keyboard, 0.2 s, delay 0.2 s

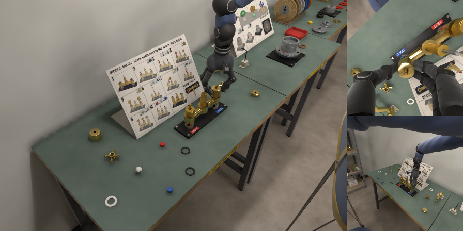R 183 724 936, -1 100 -1, -100 -1 -9, 36, tips 0 -29 176, 15 29 178, -15 30 178. Camera 844, 0 69 73, 100 0 0

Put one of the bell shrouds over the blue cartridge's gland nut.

> f1 x15
